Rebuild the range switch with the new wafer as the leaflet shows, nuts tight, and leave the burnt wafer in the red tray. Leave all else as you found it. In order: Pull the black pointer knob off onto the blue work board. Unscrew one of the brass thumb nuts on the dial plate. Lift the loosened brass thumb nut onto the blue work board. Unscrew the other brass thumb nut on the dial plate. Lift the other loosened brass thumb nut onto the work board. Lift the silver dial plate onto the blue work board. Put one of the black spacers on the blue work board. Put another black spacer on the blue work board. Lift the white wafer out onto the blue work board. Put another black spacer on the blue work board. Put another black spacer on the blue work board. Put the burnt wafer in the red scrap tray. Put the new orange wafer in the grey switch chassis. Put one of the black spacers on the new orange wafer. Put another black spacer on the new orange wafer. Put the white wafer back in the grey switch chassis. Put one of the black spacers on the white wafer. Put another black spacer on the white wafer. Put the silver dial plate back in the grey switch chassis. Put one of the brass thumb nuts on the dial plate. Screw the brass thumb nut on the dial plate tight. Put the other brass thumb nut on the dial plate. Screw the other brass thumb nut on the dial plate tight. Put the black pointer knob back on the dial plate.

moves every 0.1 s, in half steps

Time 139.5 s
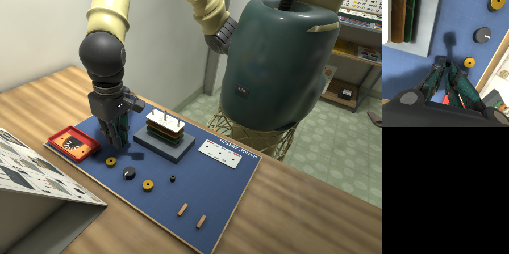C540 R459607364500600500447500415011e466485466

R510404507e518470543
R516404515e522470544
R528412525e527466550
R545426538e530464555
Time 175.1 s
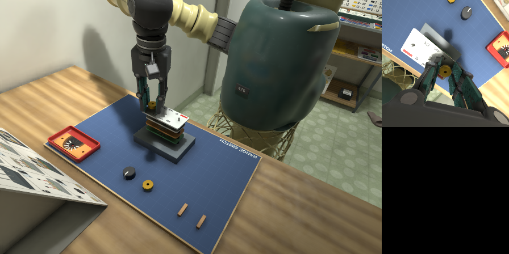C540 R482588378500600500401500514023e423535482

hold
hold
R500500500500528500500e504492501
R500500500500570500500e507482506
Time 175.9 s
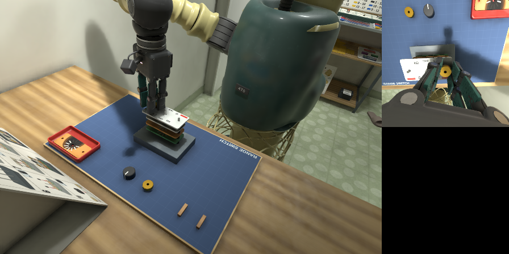C540 R482588378500600500445500584022e426527484

R500500500502604501500
R500500500502604501500e519462506
R500500500500606500500
R500500500500604500500e522460504
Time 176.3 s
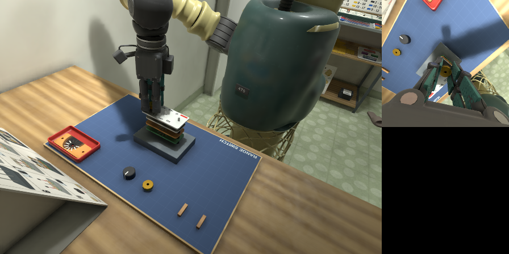C540 R482588378500600500512500599022e430519486

R500500500502604501500
R500500500502606501500e526458504
R500500500502608501500
R500500500500608500500e530454503
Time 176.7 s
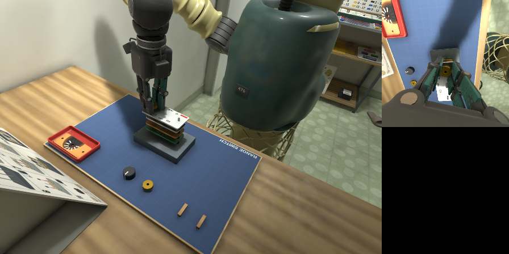C540 R482588378500600500580500560022e436510487

R500500500500610500500
R500500500502608501500e537452501
R500500500502610501500
R500500500502610501500e546448499
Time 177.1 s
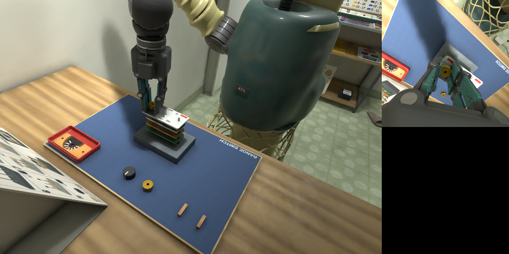C540 R482588378500600500596500470022e444499488

R500500500501608502500e547448497
R500500500501608502500
R500500500502610501500e562442494
R500500500502608501500e565446492
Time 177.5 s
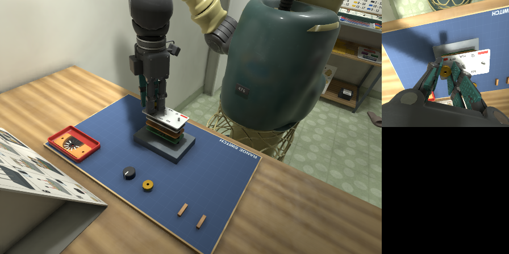C540 R482588378500600500542500409022e455487487

R500500500501608502500e570444490
R500502500501610502500
R500502500502608501500e584444483
R500502500502608501500e585448480
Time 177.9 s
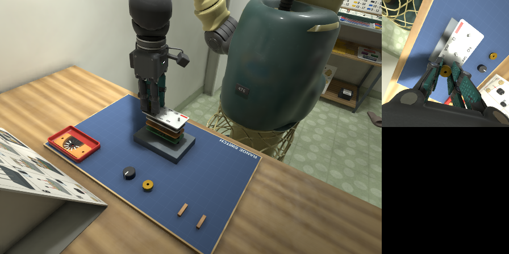C540 R482588378500600500472500404022e471475485

R500502500502600501500e583456479
R500502500501558502500
R500502500501518502500
hold
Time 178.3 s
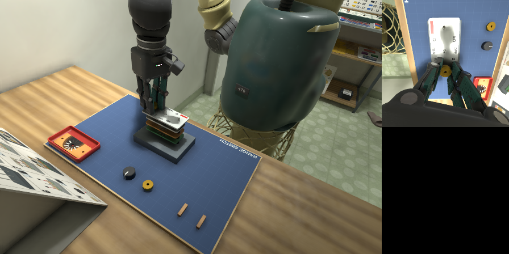C540 R482588378500600500424500435022e483469482

hold
R500502500500498500515
R500502500500498500511
R500500500
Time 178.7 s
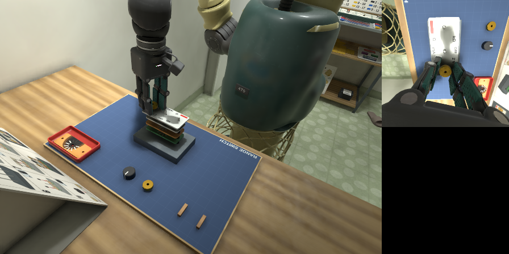C540 R481588378500600500424500435037e483469482

hold
hold
hold
R500500500500490500500
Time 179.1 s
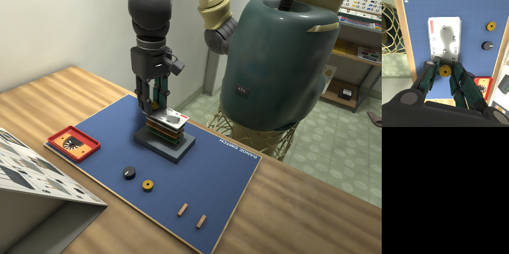C540 R481588378500600500425500434033e483469482

R502500501500450500500e453522509
R500500500500410500500e420542516
R498502499500394500500e413552518
R500500500500390500500
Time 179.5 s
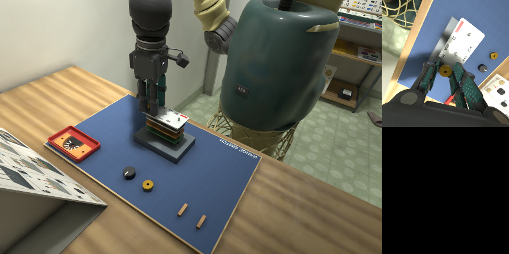C540 R481588378500600500482500402033e469477485

R502498501500392500500e424554511
R500498500500392500500e424558509
R498502499500392500500
R501502498500392500500e441556503
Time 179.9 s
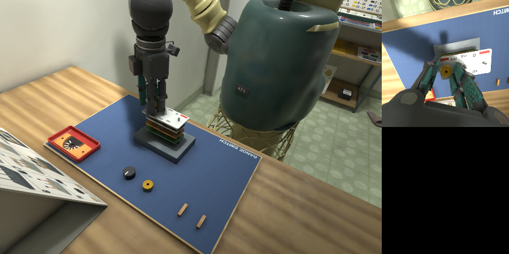C540 R481588378500600500561501420033e454489487

R504498499500390500500e443558502
R500500500500392500500e448556499
R500500500500392500500
R502500499500390500500e459552496
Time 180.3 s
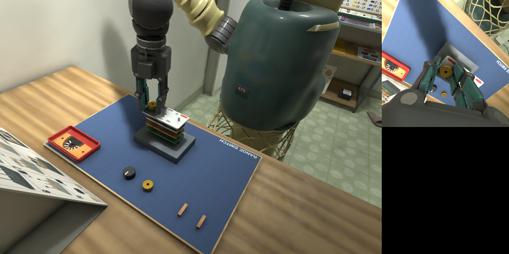C540 R481588378499600500598501481033e442500488

R502500499502390501500e460554494
R498502499500392500500
R500500500500392500500e468548497
R502500501500392500500
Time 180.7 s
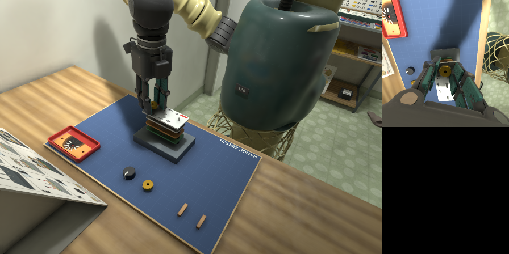C540 R482588378499600500574500568033e434512487

R500502500500394500500e473544494
R500500500500394500500
R500500500500396500500e478544491
R502500501502396501500
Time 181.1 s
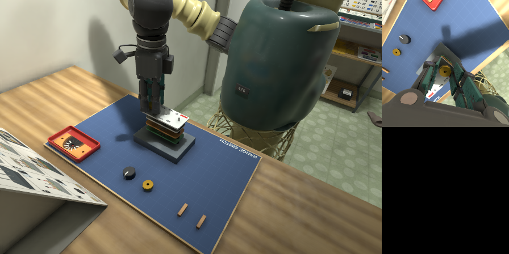C540 R482588378500600500502500600033e429521486

R501502498500396500500e482538490
R502500499500396500500e481540492
R500500500500396500500
R500500500500396500500e486536492
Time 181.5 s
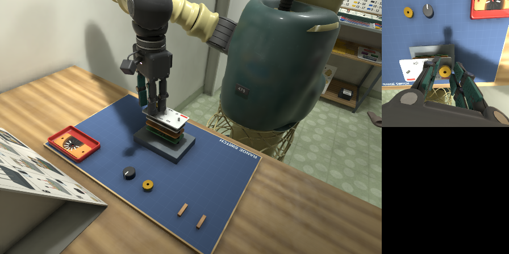C540 R482588378500600500430500571033e425529484

R502500501500396500500
R501502498500398500500e488534490
R500500500500424500500
R500500500500466500467
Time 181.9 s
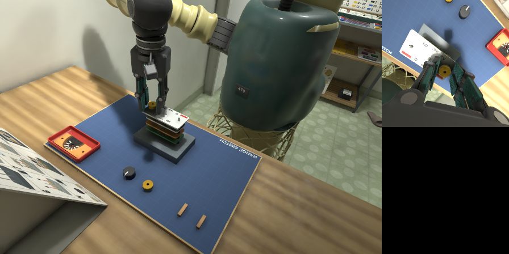C540 R482588378500600500401500516033e423536482

hold
R502500499500500500500
hold
hold
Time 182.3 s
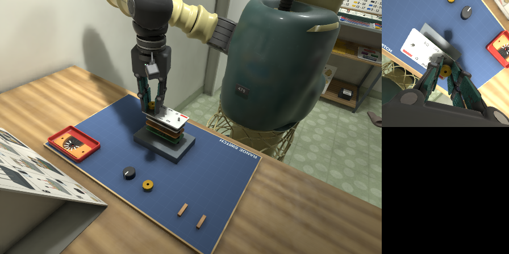C540 R482588378500600500401500515022e423536482

R500500500500528500500e502494501
R500500500500570500500
R500500500500596500500e513468506
R500500500500604500500e513470506
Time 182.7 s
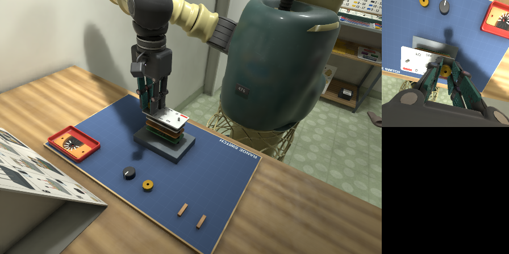C540 R482588378500600500423500564022e424532483

R500500500500606500500
R500500500500604500500e514466508
R500500500500604500500
R500500500500604500500e519462506
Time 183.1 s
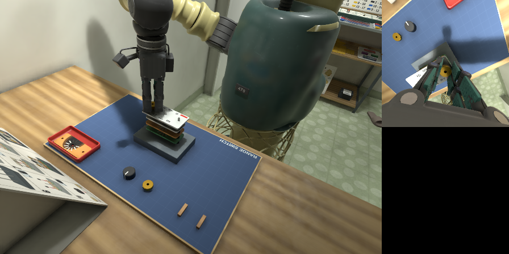C540 R482588378500600500492500600022e427524485

R500500500500604500500
R500500500500606500500e522460504
R500500500502606501500
R500500500502606501500e524458503
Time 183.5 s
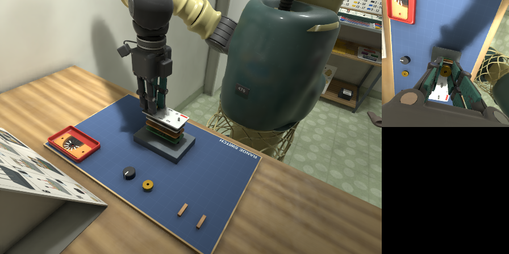C540 R482588378500600500566500575022e432515486

R500500500500608500500
R500500500500608500500e532454503
R500500500502608501500e533456501
R500500500502610501500
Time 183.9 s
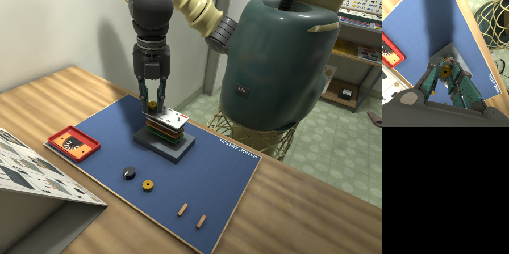C540 R482588378500600500599500512022e439506487

R500500500502608501500e540448499
R500500500502610501500
R500500500502610501500e549448498
R500500500500610500500
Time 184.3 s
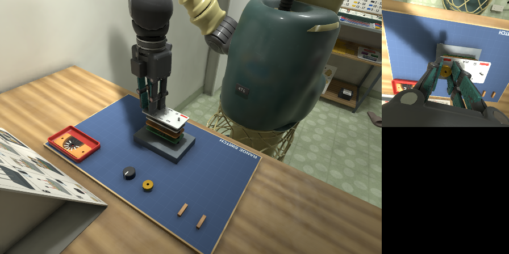C540 R482588378500600500568500427022e448494488

R500500500499610502500e556446496
R500502500501608502500
R500502500502608501500e568444489
R500502500502610501500
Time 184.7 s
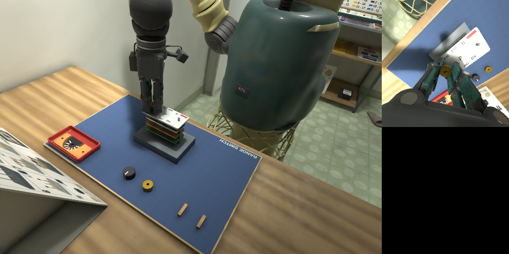C540 R482588378500600500502500400022e461482486

R500502500502608501500e580446484
R500502500501608502500e583450481
R500502500501598502500
R500502500501558502500
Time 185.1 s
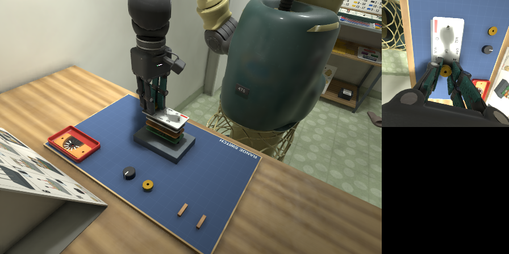C540 R481588378500600500426500433022e478471483

hold
hold
R500502500500500500515
R500502500500500500511
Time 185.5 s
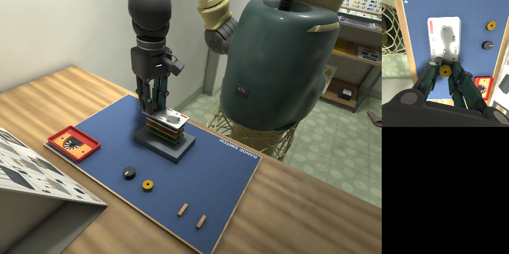C540 R481588378500600500423500436034e481470482

hold
hold
hold
R502500499500470500500e469514505
R502500499500424500500
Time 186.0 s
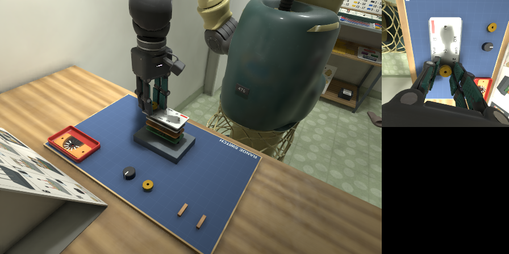C540 R482588378500600500430500429033e479471483

R498500501500398500500e416548517
R498500499500392500500e413556518
R500500500500392500500e421558514
R502500499500390500500
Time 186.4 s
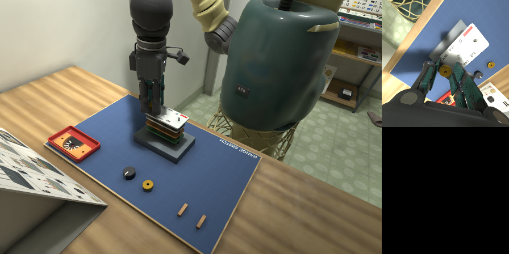C540 R481588378500600500492500400033e461482486

R500498500500390500500e433558507
R500500500500392500500
R500502500500392500500e441558501
R502500499500392500500
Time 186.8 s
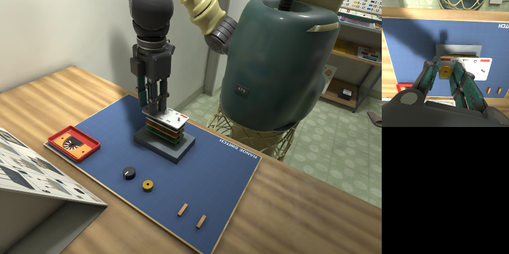C540 R482588378499600500576501435033e448495488

R500500500502392501500e452554498
R500500500502392501500
R500500500500390500500e461552497
R502500501500390500500
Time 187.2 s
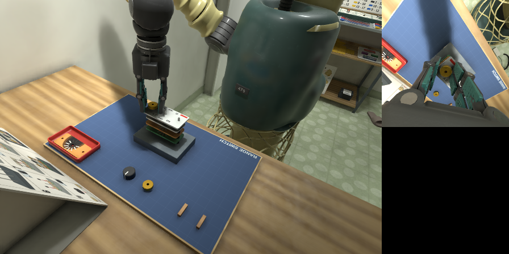C540 R482588378499600500599501512033e438506487

R500502500500390500500e466550494
R501500498500392500500
R501500498500392500500e471548493
R502500501502394501500
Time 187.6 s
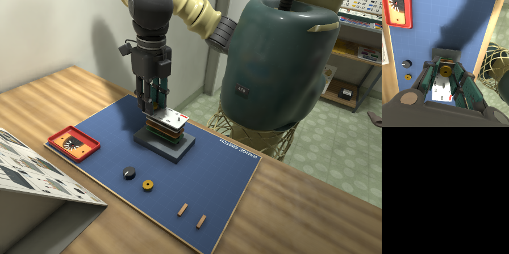C540 R482588378499600500566500575033e432516486

R500502500502396501500e478542491
R500500500500396500500
R500500500500396500500e481540494
R502500501500396500500
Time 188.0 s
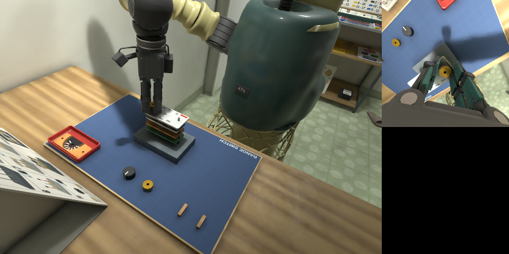C540 R482588378499600500492500600033e427525485

R501500498500398500500e484538491
R501500498500396500500
R502502501502396501500e486536490
R502500501500396500500
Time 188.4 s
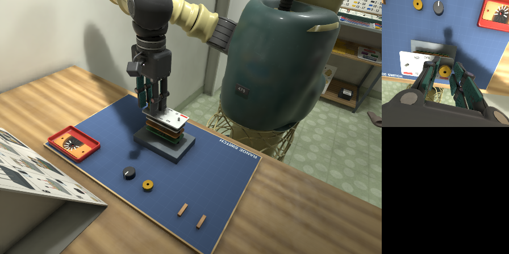C540 R482588378500600500423500564033e424533483

R500500500500408500500e488532492
R500500500500446500500
R501502498500482500467
hold
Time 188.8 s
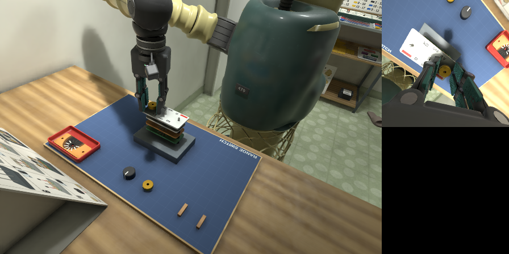C540 R482588378500600500401500515033e422537482

hold
hold
R500498500500510500500
R500498500500548500500
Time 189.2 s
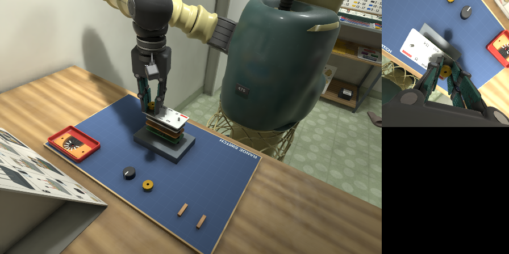C540 R482588378500600500402500517021e422537482

R500498500500586500500e511472505
R500498500500602500500
R500498500500602500500e513468506
R500498500500602500500
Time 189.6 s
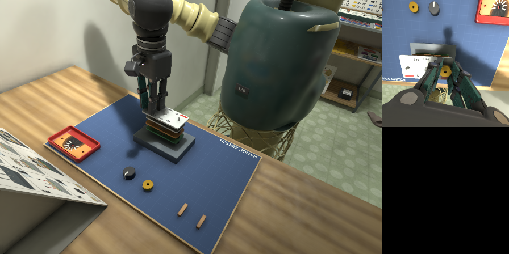C540 R482588378500600500436500577021e425530484

R500498500500604500500e517464507
R500498500500606500500
R500498500500606500500e519462506
R500498500500606500500
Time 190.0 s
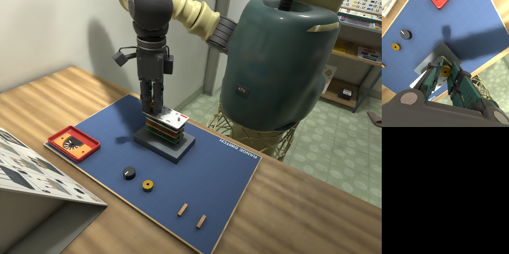C540 R482588378500600500511500599021e428522485

R500498500500606500500e522460504
R500498500500608500500
R500498500500606500500e526458504
R500498500502606501500
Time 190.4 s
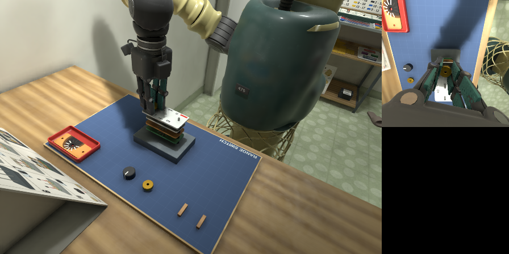C540 R482588378500600500580500560021e433513487

R500498500502606501500e530454503
R500498500500606500500
R500498500500608500500e537452503
R500498500500608500500
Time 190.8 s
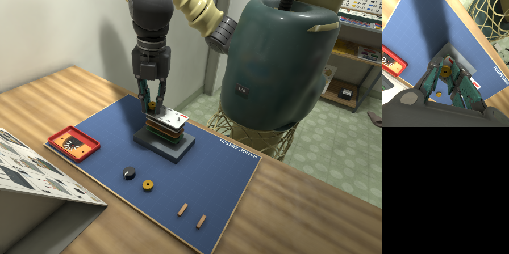C540 R482588378500600500599500483021e441503487

R500498500500610500500e544448501
R500498500502612501500
R500498500502614501500e555444498
R500498500502612501500
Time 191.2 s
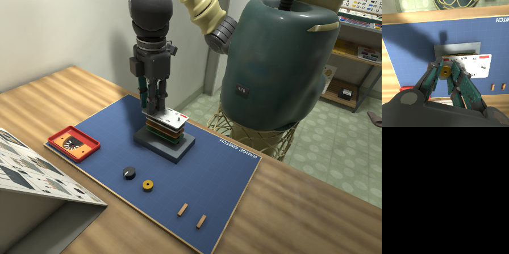C540 R482588378500600500552500415021e451491487

R500500500502612501500e565442492
R500500500501612502500e569442491
R500500500501600502500
R500500500502588501500e566454488
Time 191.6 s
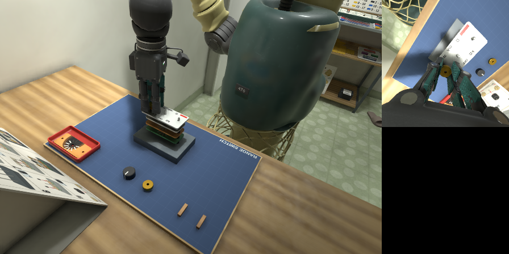C540 R482588378500600500475500403021e466479486

R500500500502576501500e555464489
R500500500502564501500
R500500500500552500500e543476490
R500500500500542500500
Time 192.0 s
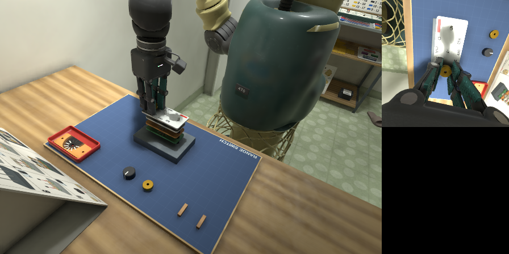C540 R481588378500600500431500427021e477472483

R500500500500524500500
hold
R500500500500502500500
hold
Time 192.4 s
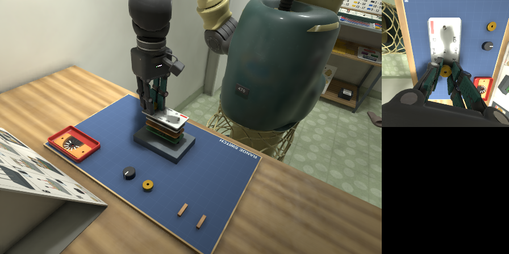C540 R481588378500600500424500435021e480471483

R500500500500502500514
R500500500500500500511
hold
hold
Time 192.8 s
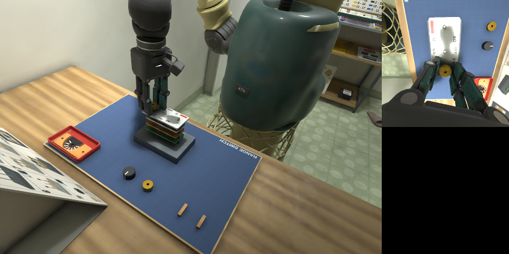C540 R481588378500600500424500435032e480471483

R502496499
R501476496500490500500e491502510
R501456490500474500500e481508515
R502462465500444500500e461526490
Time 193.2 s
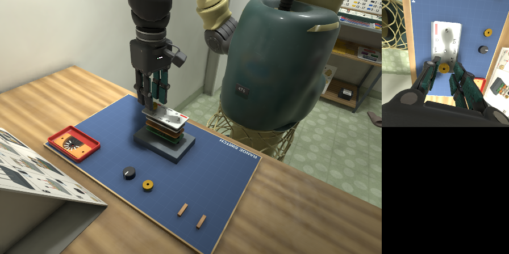C540 R482582376500600500435500424032e478471484

R505478435500414500511e441546459
R504492418500400500500e434560441
R504500418500396500500e439564432
R508500419500394500500e446566428
